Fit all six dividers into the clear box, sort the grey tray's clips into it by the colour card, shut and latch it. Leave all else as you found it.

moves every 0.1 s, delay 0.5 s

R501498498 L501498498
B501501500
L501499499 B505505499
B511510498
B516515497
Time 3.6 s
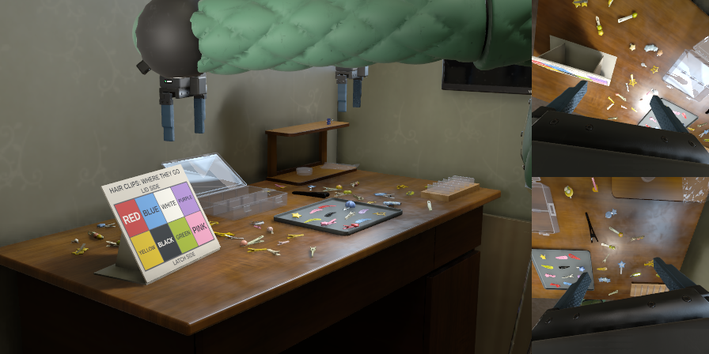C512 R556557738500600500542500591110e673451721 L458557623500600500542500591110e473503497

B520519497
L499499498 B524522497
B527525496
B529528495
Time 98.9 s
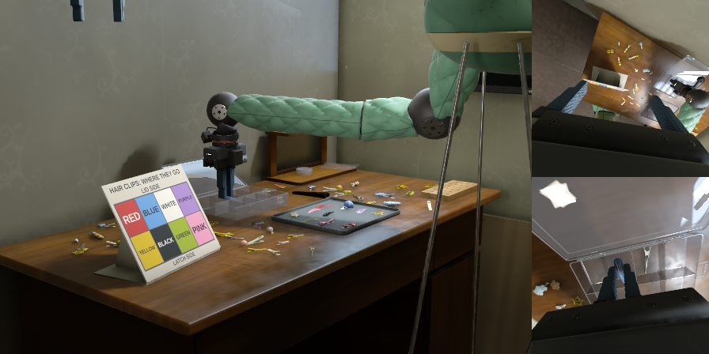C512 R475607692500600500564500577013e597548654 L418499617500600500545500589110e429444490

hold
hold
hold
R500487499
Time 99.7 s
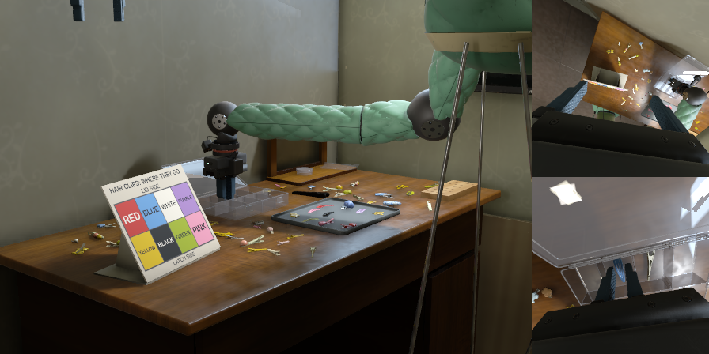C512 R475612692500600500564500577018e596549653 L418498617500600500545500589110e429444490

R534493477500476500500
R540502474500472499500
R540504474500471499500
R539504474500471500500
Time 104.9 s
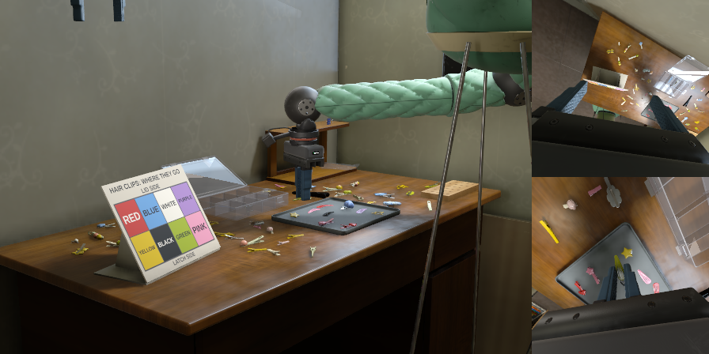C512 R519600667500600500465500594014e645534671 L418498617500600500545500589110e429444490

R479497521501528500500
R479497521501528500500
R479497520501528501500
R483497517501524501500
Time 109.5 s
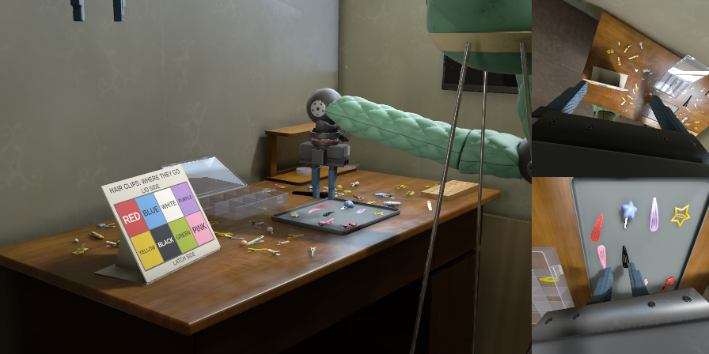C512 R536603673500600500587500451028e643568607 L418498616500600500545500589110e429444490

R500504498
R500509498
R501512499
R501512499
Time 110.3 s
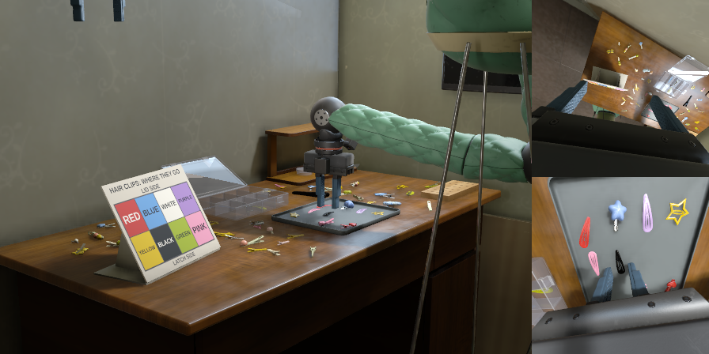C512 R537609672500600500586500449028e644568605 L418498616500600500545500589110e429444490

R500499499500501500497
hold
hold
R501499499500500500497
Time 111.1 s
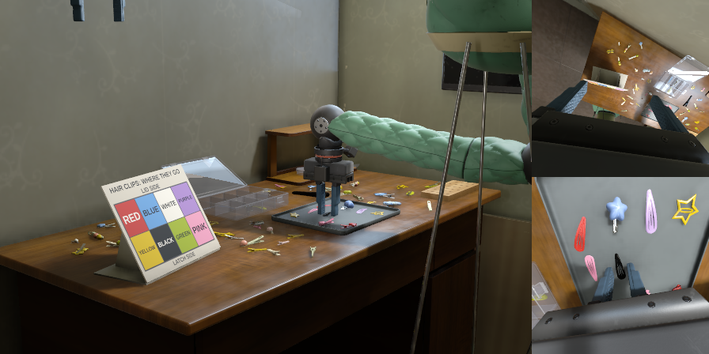C512 R537612672500600500585500448024e644568605 L418498617500600500545500589110e429444490

hold
R501499499501500500497
hold
hold
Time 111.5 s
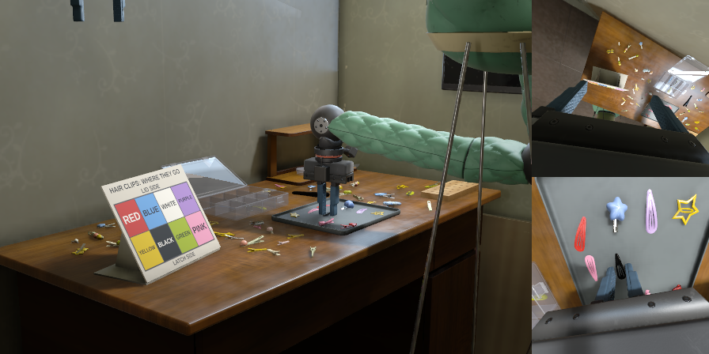C512 R537612672500600500585500448019e644568605 L418499617500600500545500589110e429444490

R500499499500500500497
hold
hold
R500489499
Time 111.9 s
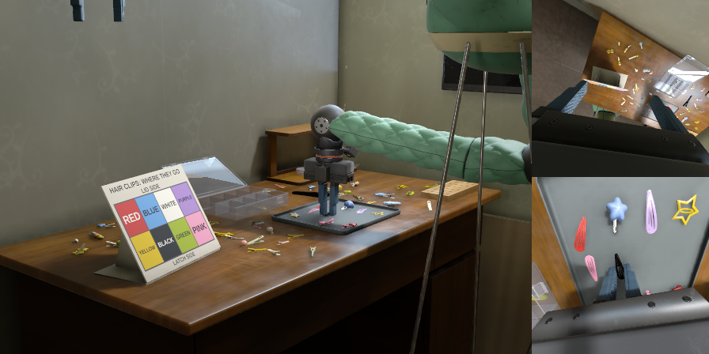C512 R537612672500600501585500448014e644568604 L418498617500600500545500589110e429444490

R499479499500499500500e495499510
R493472500500495500500e491498518
R485471502500490500500e486498525
R477480503500483500500
R471491505500476500500
R469496505500473500500
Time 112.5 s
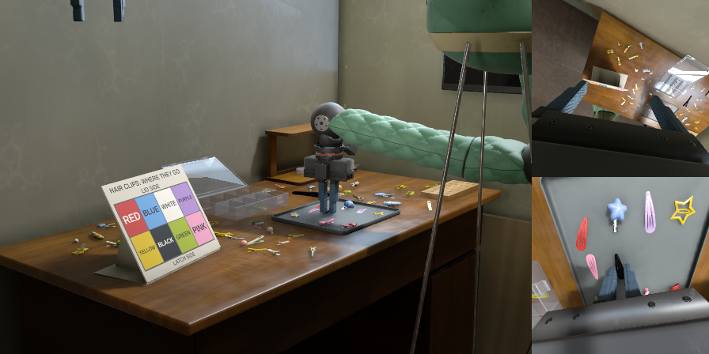C512 R537608672500600500586500448014e644568606 L418499617500600500545500589110e429444490

R469496505500473500500
R469496505500473500500
R469496505500473500500
R470497504500473501500
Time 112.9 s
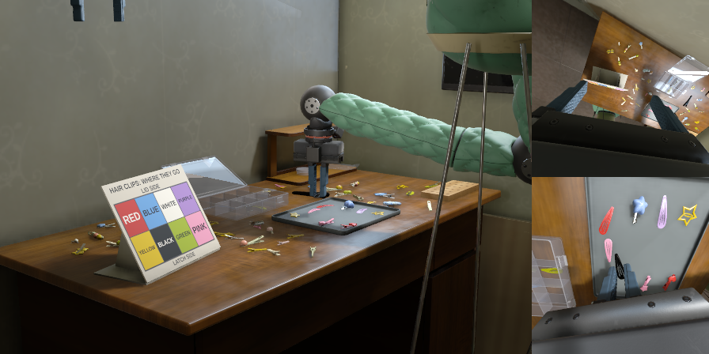C512 R528600674500600500595500470014e639566618 L418498617500600500545500589110e429444490

R469496505500473501500
R469496505500473500500
R469496505500473500500
R470497505500473500500
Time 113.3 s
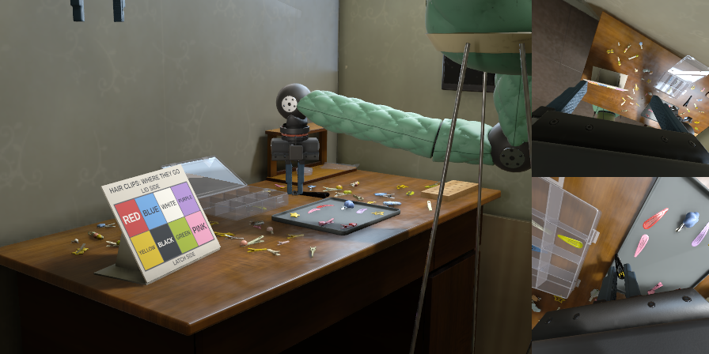C512 R515600676501600500600499506014e634563629 L418499617500600500545500589110e429444490

R471497504500475500500
R476498503500479501500
R482500502500484501500
R488504501500490500500
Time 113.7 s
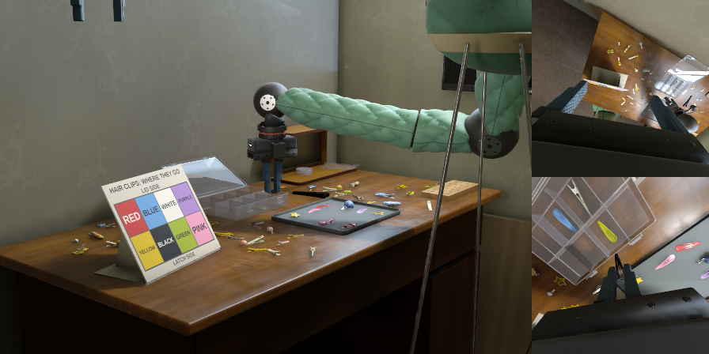C512 R500599679500600501587499549014e622556645 L418498617500600500545500589110e429444490

R493507500
R498506499
hold
hold
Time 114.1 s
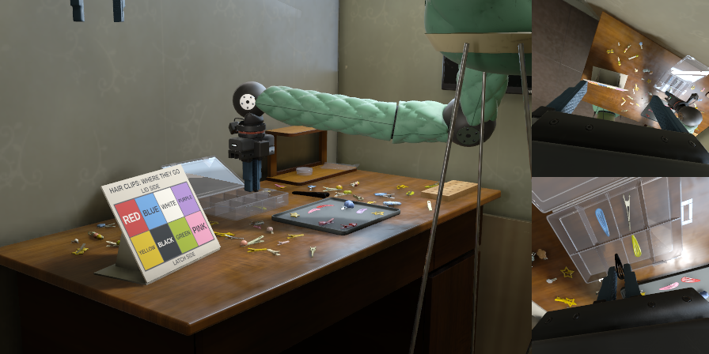C512 R490599681500600501569499573014e615552652 L418499617500600500545500589110e429444490

hold
R500506498
R500514498
R500518498
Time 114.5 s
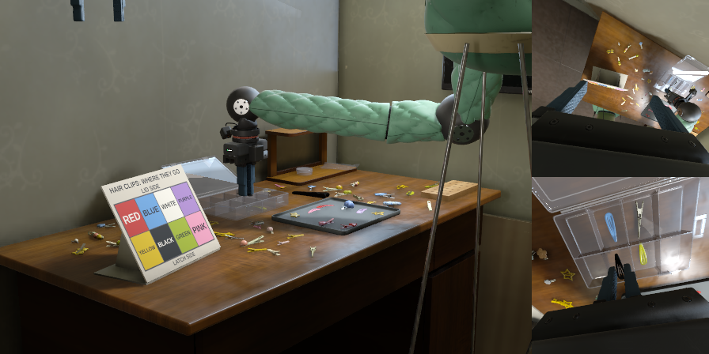C512 R488602681500600501564499577014e612551653 L418498617500600500545500589110e429444490

R501517499
R501513499
R501508499500500501505
hold
R501499499500500500500
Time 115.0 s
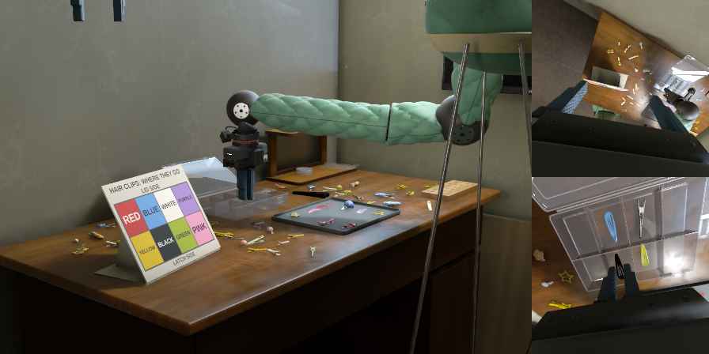C512 R488606681500600500564499576014e611552652 L418498617500600500545500589110e429444490

R500498499
hold
hold
hold
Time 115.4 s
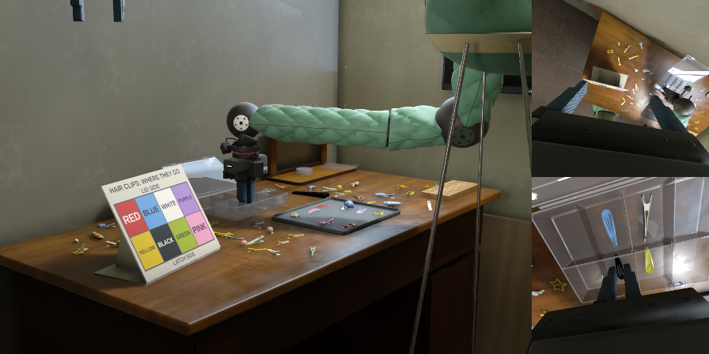C512 R488612681500600500565500576014e612553651 L418499617500600500545500589110e429444490

hold
R501487499
R502475499
R506466499500503500500
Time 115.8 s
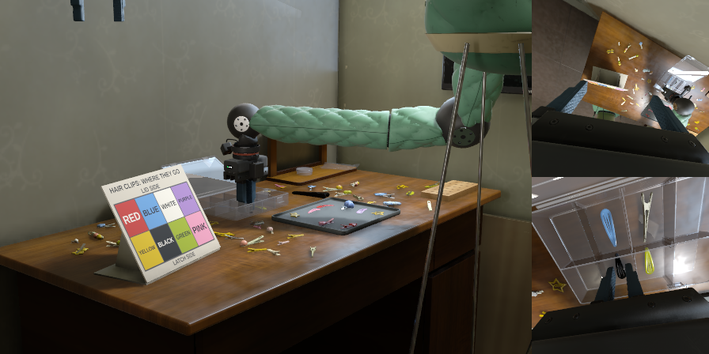C512 R488612681500600500564500576019e611553651 L418499617500600500545500589110e429444490

R512466499500507500509
R519477499500515500500
R524490499500524500500
R526500498500528500500
R526502498500529500500e510511480
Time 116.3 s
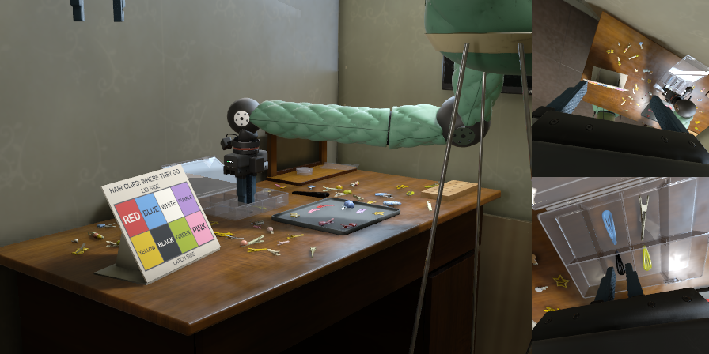C512 R488607681500600500565500576019e612552652 L418499617500600500545500589110e429444490

R526503498500529500500
R526503499500528500500
R526503499500529499500
R526502498500529499500
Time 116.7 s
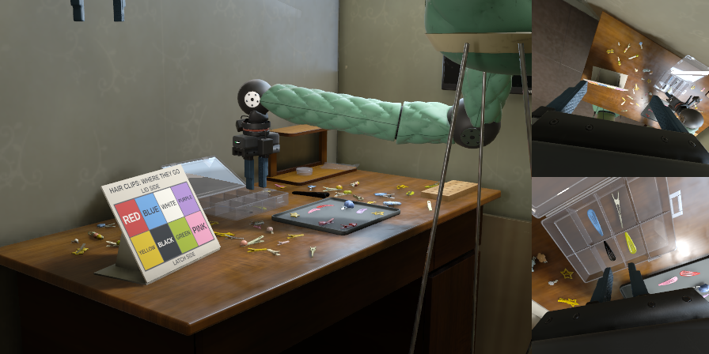C512 R497598681500600500583500556028e620555647 L418498617500600500545500589110e429444490

R526502499500529500500
R526502499501528500500
R527503499501529500500
R526503499500528500500
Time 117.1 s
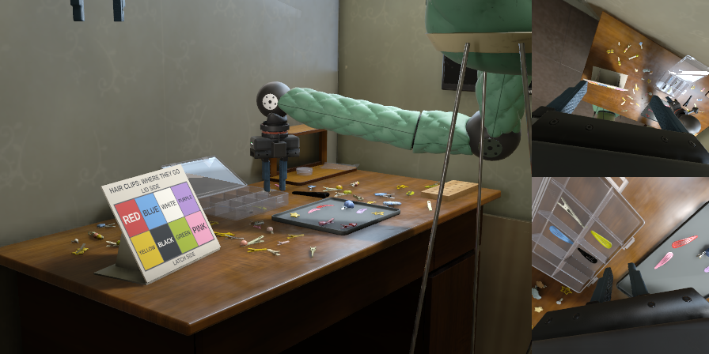C512 R508600681499600500599501516028e627560636 L418498617500600500545500589110e429444490

R522503498500524499500
R518503498500520499500
R512505499501513500500
R508507500501507500500
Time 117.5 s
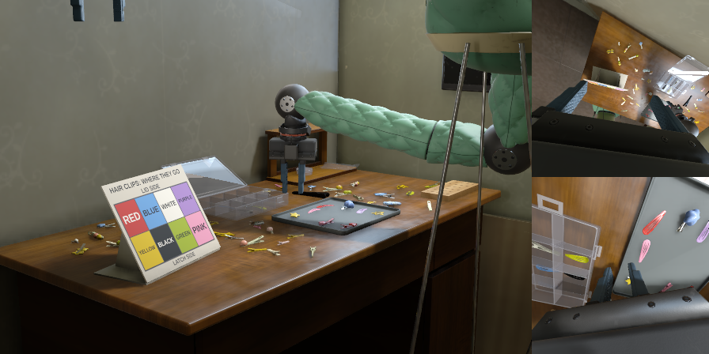C512 R519601681500600500596500473028e632565622 L418498617500600500545500589110e429444490

R504505499
hold
hold
hold
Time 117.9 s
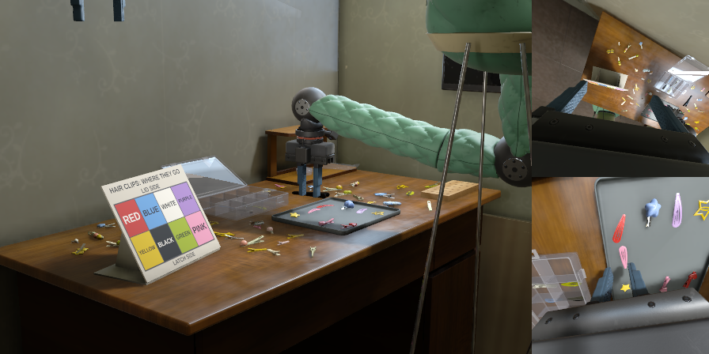C512 R527603681500600500583500444028e633568613 L418498616500600500545500589110e429444490

R502504500e497498506
R503509502
R502511501
R501510500
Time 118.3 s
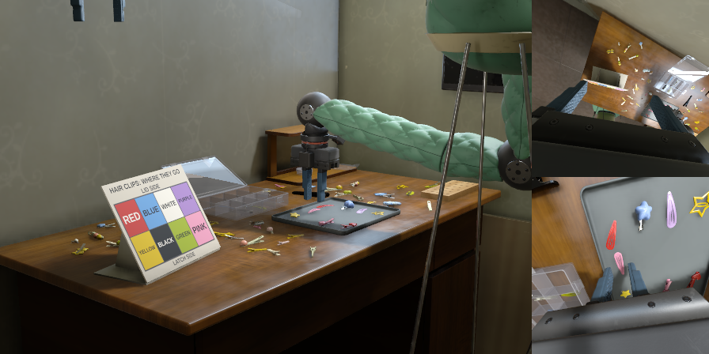C512 R529605681500600500580500439028e633568611 L418499617500600500545500589110e429444490

R500508499
R500506499
hold
hold
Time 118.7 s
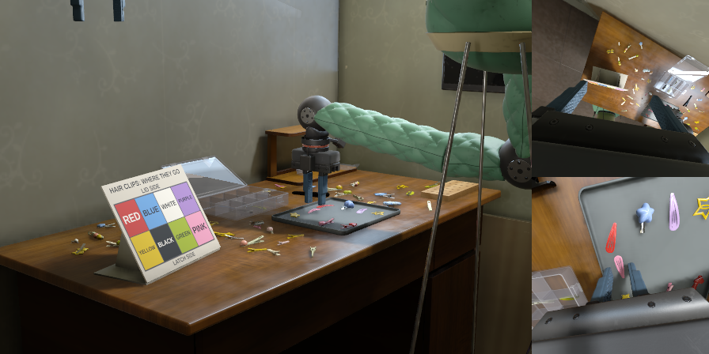C512 R530609682500600500580500439028e635568611 L418498617500600500545500589110e429444490

R500499499500500500497
R501499499500500500496
hold
hold
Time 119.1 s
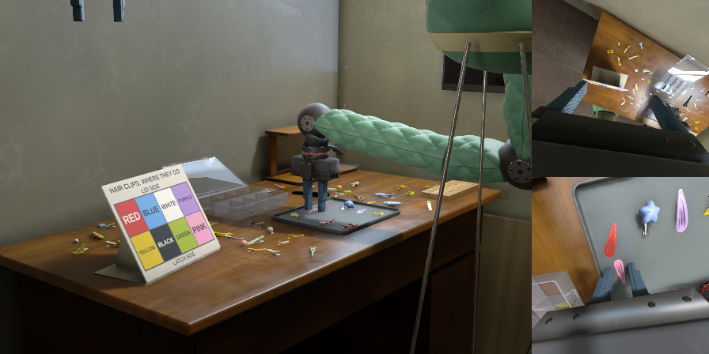C512 R530612682500600500580500439028e634568611 L418499617500600500545500589110e429444490

R500499499500500500497
hold
R500499499500500500497
hold
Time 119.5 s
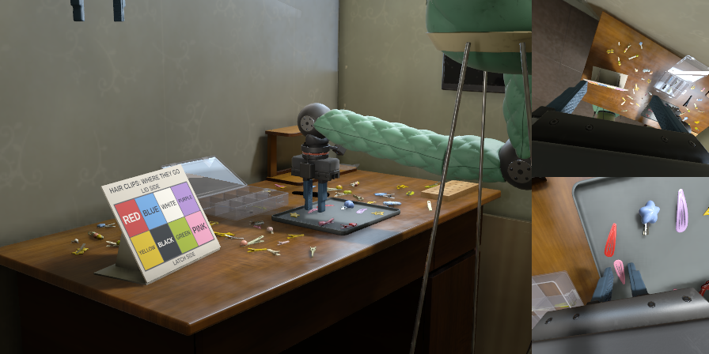C512 R530612682500600500580500439024e634568611 L418498617500600500545500589110e429444490

R500499499500500500497
hold
R500499499500500500497
hold
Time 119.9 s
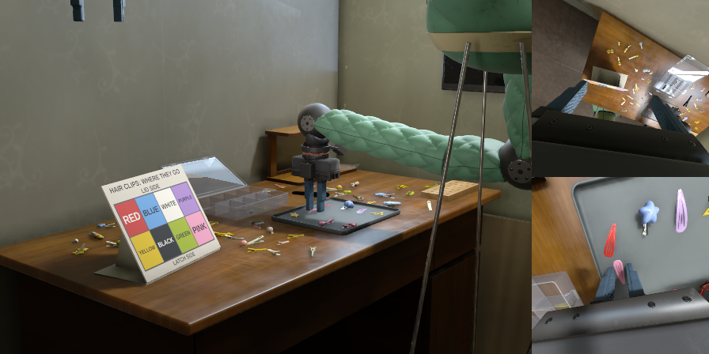C512 R530612682500600500580500439017e634568611 L418498617500600500545500589110e429444490

hold
hold
R501488498
R500477499500499500500
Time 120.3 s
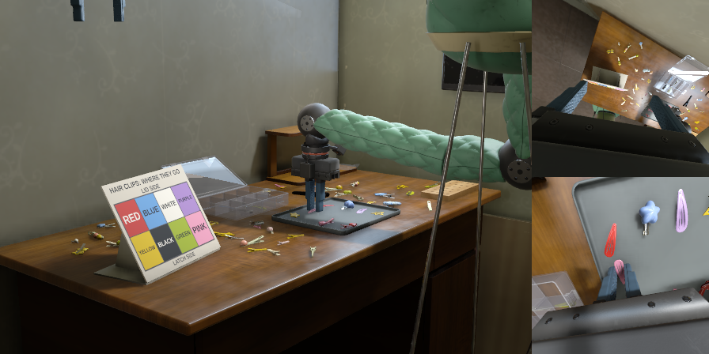C512 R530612682500600500580500439014e634568611 L418498617500600500545500589110e429444490

R495471503501494500500
R490473507501488500500
R487482509500481500500
R485490510499475500500e495488540
R485495510500471500500
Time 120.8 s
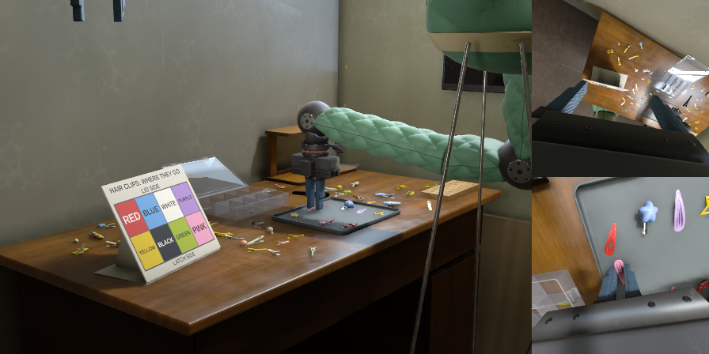C512 R530608682500600500580500440014e634568611 L418499617500600500545500589110e429444490

R485497510500471500500
R484496510500471500500
R484496510500472500500
R484496510500471501500
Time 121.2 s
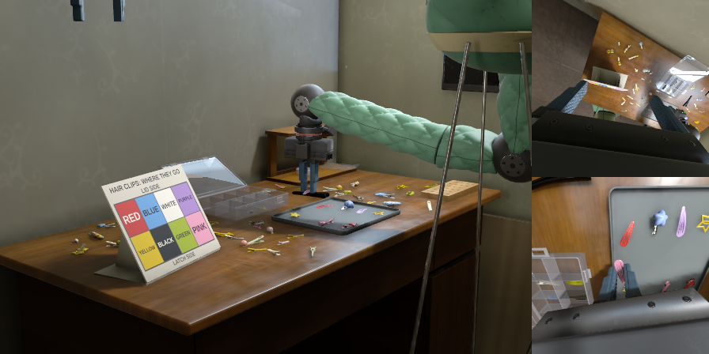C512 R525601685500600500591500458014e633566619 L418498617500600500545500589110e429444490

R484497510500472501500
R484496510500472500500
R485497510500472500500
R485496510500472500500
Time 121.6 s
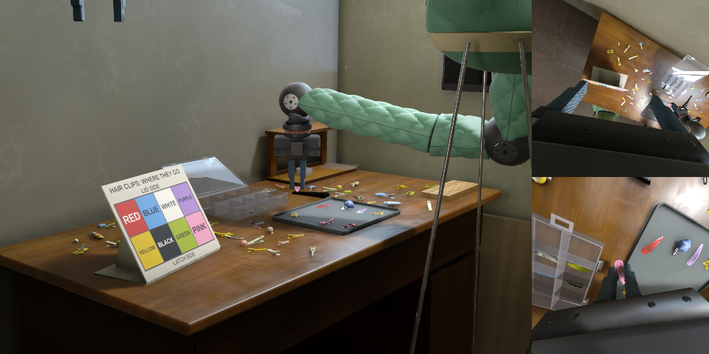C512 R518600690501600500600499500014e633560635 L418499617500600500545500589110e429444490

R485496510500473500500
R488498508500477500500
R490500506500482501500
R493504504500489501500
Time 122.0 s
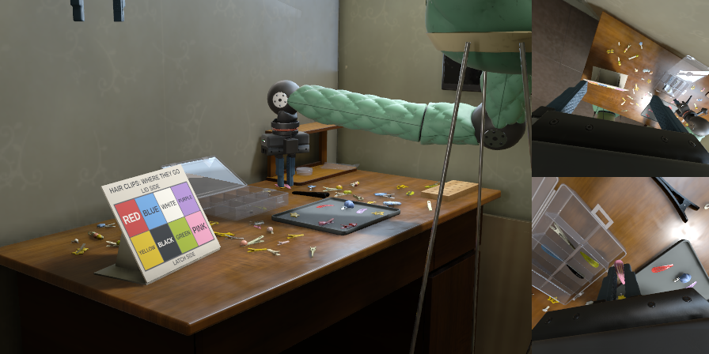C512 R510599695500600501589499546014e629552651 L418499617500600500545500589110e429444490

R496508502
R498506500500499500500
hold
hold
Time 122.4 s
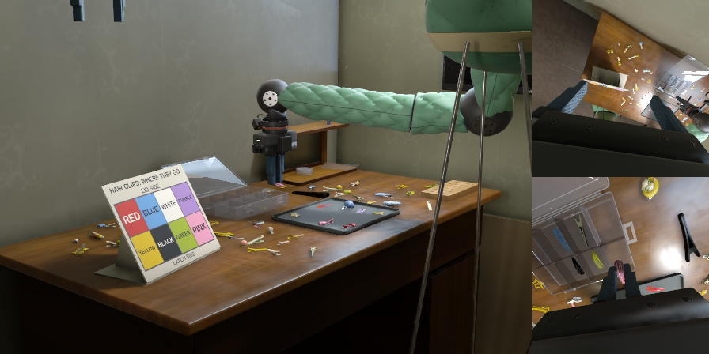C512 R505599699500600500568500574014e626547660 L418499617500600500545500589110e429444490

hold
R501506499
R501514499
R501518498
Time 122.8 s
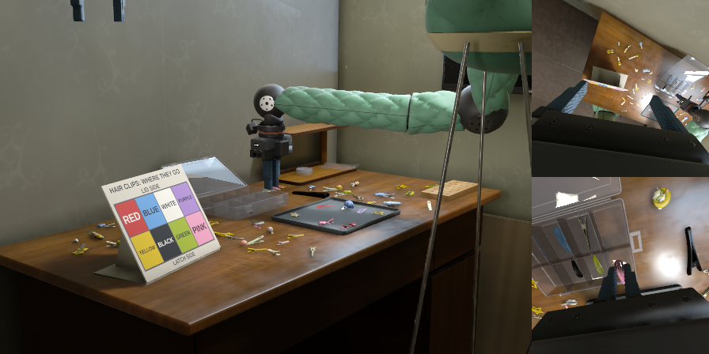C512 R503602700500600500564500577014e624546660 L418498617500600500545500589110e429444489

R501517499
R501513499
R501508499500500500505
R500503499
hold
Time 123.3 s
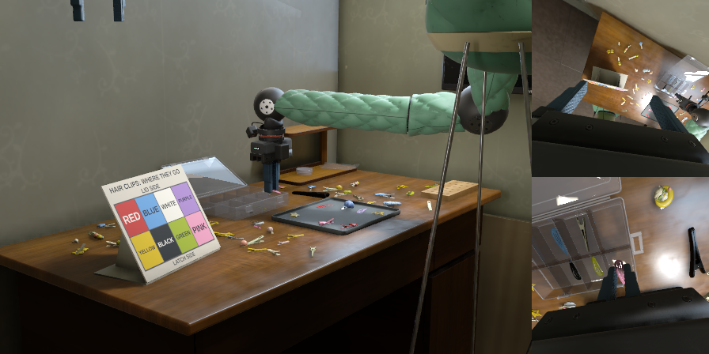C512 R503605700500600500564500576014e624547659 L418498617500600500545500589110e429444489

hold
hold
hold
R501488499
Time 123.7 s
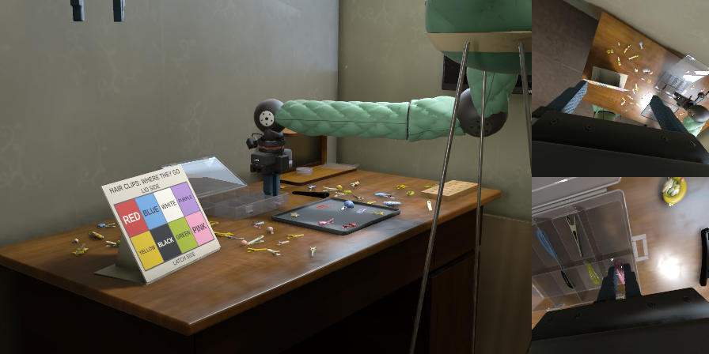C512 R503612700500600500565500576014e623548658 L418499617500600500545500589110e429444490

R502477498
R505467497500502500500
R512463495500505500508
R522474491500513500500
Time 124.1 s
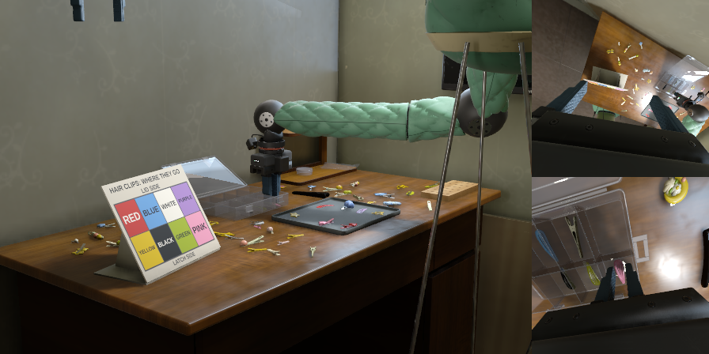C512 R503612700500600500564500576019e623548658 L418498617500600500545500589110e429444490

R531489487500522500500
R536500485500527500500
R537503485500528500500
R537503485500528500500
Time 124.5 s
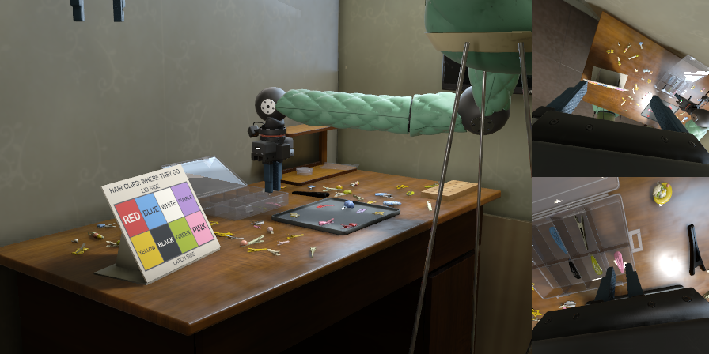C512 R506600699500600500567500574019e627546660 L418499617500600500545500589110e429444490

R536503485500528500500
R535503485500527499500
R536503484500527499500
R537503485500528500500
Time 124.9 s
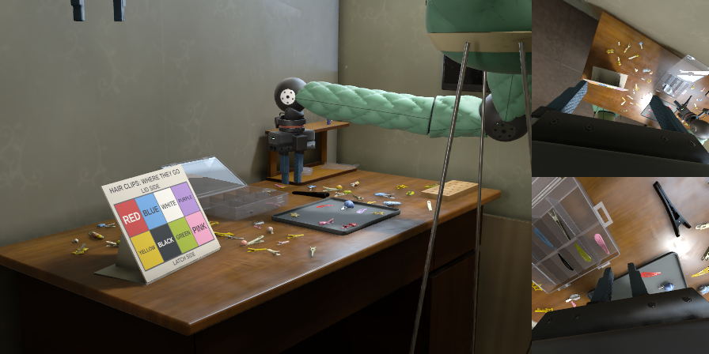C512 R518598695500600500587500550027e636550653 L418498616500600500545500589110e429444489

R536503486500527500500
R536503485500527500500
R534503486500526499500
R529503487500523499500e508507469
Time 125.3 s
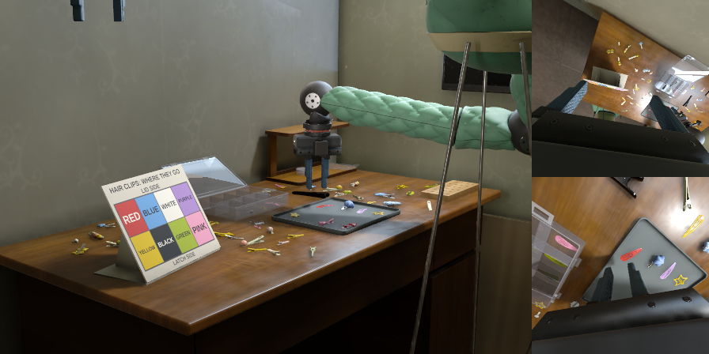C512 R533600689500600500599500511027e647556639 L418498616500600500545500589110e429444490

R525503489500519499500
R517505493501512500500
R510508496
R504505498500502500500
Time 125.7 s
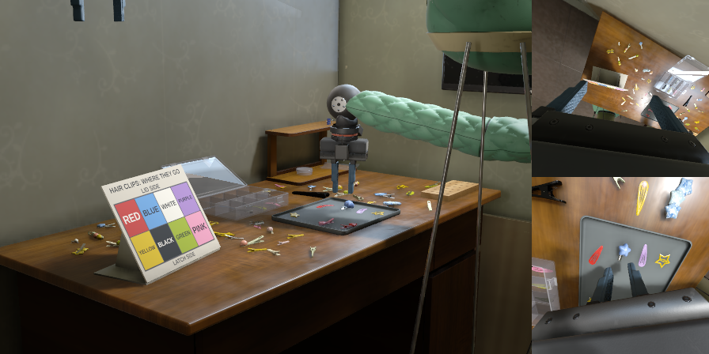C512 R550602682500600500594500466027e658561617 L418498616500600500545500589110e429444490

R501501499
hold
hold
R500504499
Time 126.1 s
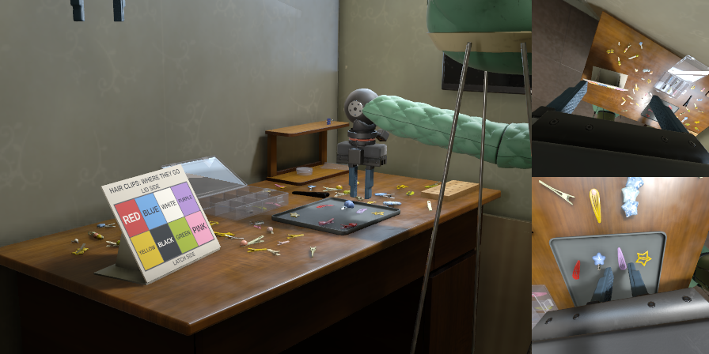C512 R558604679500600500586500449027e662563607 L418498617500600500545500589110e429444490

R501509499
R501512499
R500512499
R500509499
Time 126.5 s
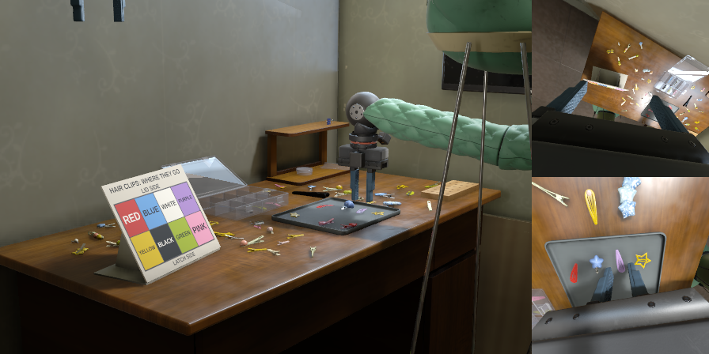C512 R558605679500600500585500448027e662563607 L418499617500600500545500589110e429444490

R500505499
R500501499
hold
R500499499500500500497
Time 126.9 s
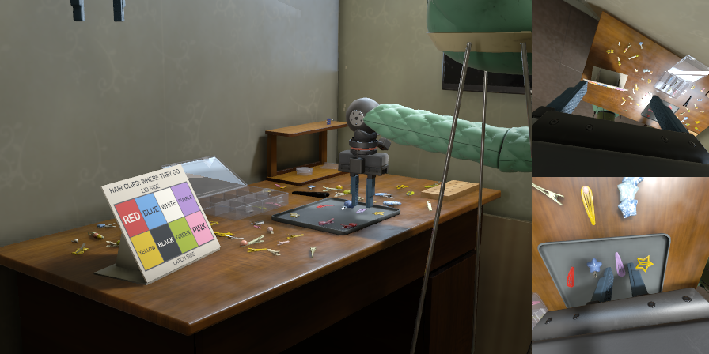C512 R558610679500600500585500448027e661563606 L418498617500600500545500589110e429444490

R500499499500500500496
hold
R501499499500500500497
hold
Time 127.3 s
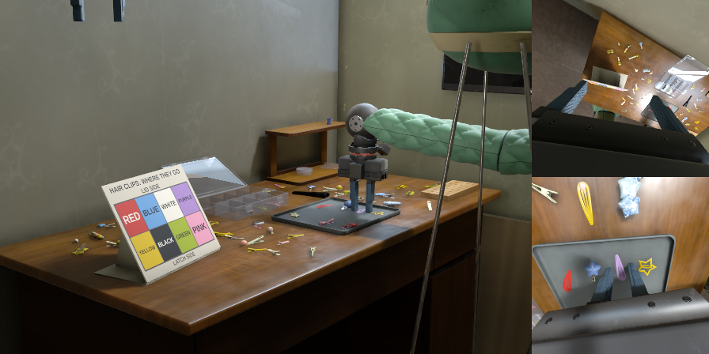C512 R558612679500600500585500448027e661563606 L418498617500600500545500589110e429444490

R501499499500500500497
hold
R501499499500500500497
hold
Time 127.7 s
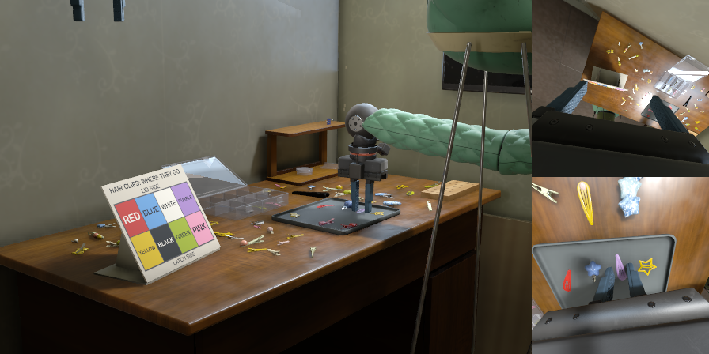C512 R558612679500600500585500448020e661563606 L418498617500600500545500589110e429444490

R500499499500500500497
hold
hold
hold
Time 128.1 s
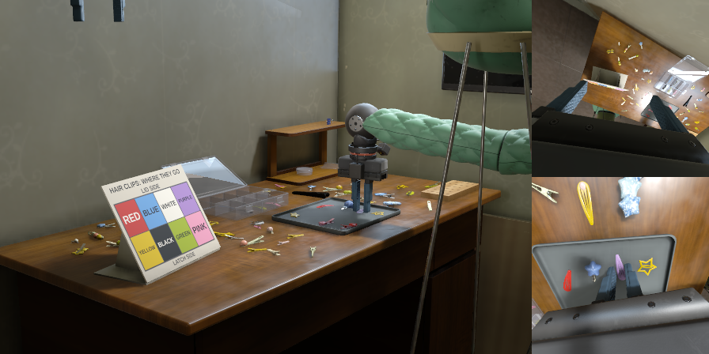C512 R558612679500600500585500448014e661563606 L418499617500600500545500589110e429444490

hold
R501489498
R499478499501499500500
R491471504501495500500
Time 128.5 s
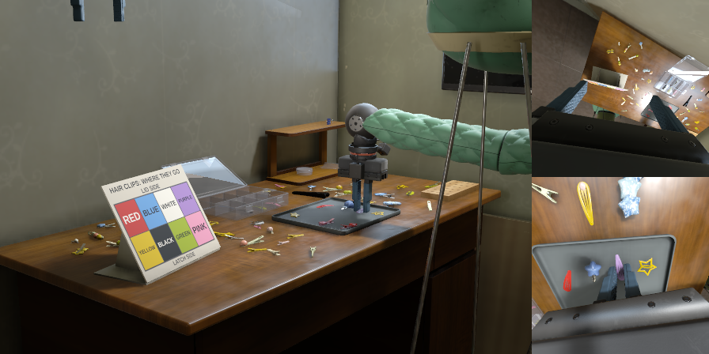C512 R558612679500600500585500448014e661563606 L418498617500600500545500589110e429444490

R481472508500490500500
R468480514500482500500e477495545
R460491518500476500500e473492553
R457496520500474500500
R456496520500473500500
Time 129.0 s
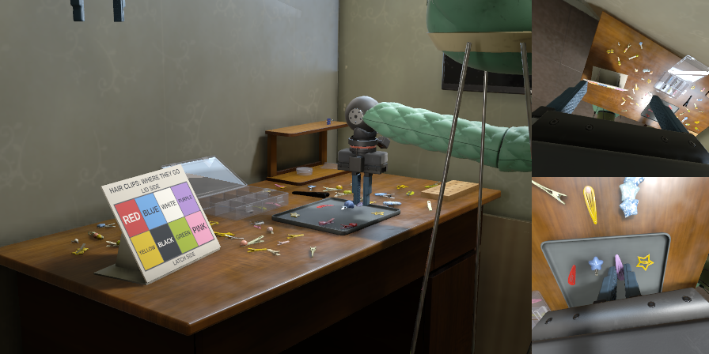C512 R557605680500600500587500450014e661563608 L418498616500600500545500589110e429444490

R457496518500473500500
R457495518500473501500
R458495518500473501500
R457496520500473501500
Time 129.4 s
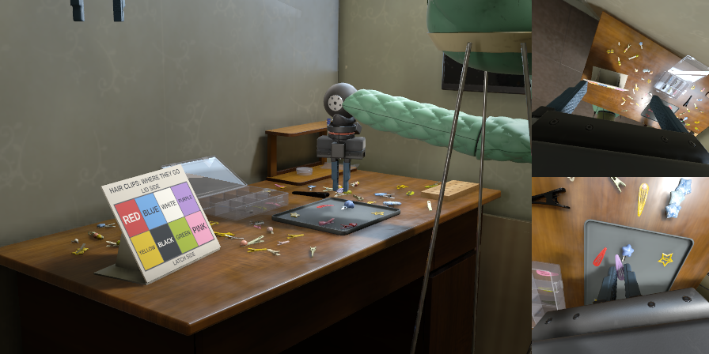C512 R543600686500600500597500476014e654561622 L418499617500600500545500589110e429444490

R457497520500473500500
R457496519500473500500
R458496519500474501500
R461496517500475501500
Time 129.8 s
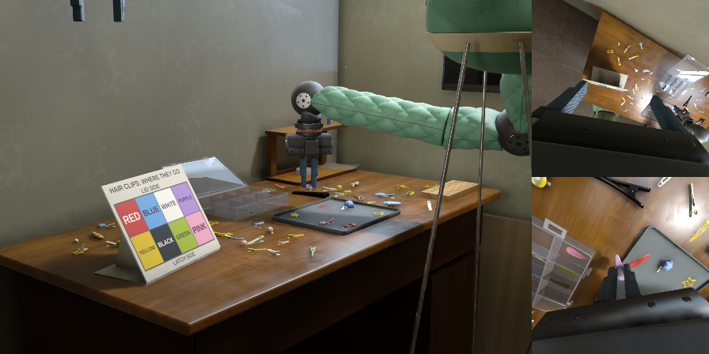C512 R522599696500600500598500521014e638554645 L418498617500600500545500589110e429444490

R467497514500479500500
R475499511500484500500
R485504506501491501500
R493507502501497501500
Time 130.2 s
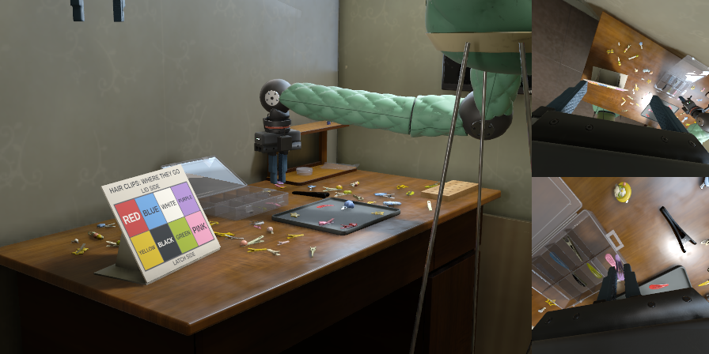C512 R505599704501600500584499554014e625549656 L418499617500600500545500589110e429444490

R498505500
hold
hold
R500498498500500500500
